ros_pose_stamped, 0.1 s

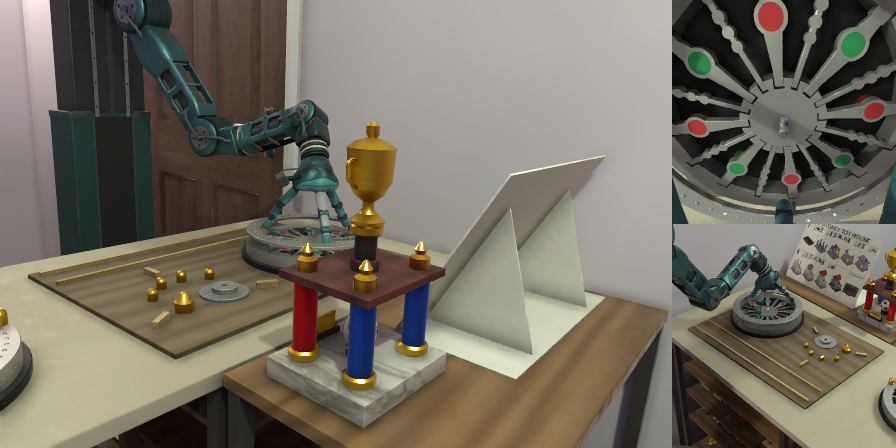R 585 44 63, 0 0 -100, -79 62 0, 148, tips 0 -106 140, 89 51 144, -89 51 145. Base. Camera 1260 -828 353, -56 79 -24, 81 59 5
pose: {position: {x: 0.5854, y: 0.0440, z: 0.0627}, orientation: {x: 0.438, y: -0.899, z: -0.001, w: 0.001}}
gripper: {position: 0.1478}
thumb: {thumb_x: 0.0000, thumb_y: -0.1058, thumb_z: 0.1401}
index: {index_x: 0.0888, index_y: 0.0513, index_z: 0.1437}
middle: {middle_x: -0.0886, middle_y: 0.0511, middle_z: 0.1447}
base: {forward: 0.0000, left: 0.0000, turn_left: 0.000}

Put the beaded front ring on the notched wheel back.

pose: {position: {x: 0.5854, y: 0.0440, z: 0.0586}, orientation: {x: 0.438, y: -0.899, z: -0.001, w: 0.001}}
thumb: {thumb_x: 0.0000, thumb_y: -0.1174, thumb_z: 0.1310}
index: {index_x: 0.1053, index_y: 0.0608, index_z: 0.1277}
middle: {middle_x: -0.1043, middle_y: 0.0603, middle_z: 0.1289}
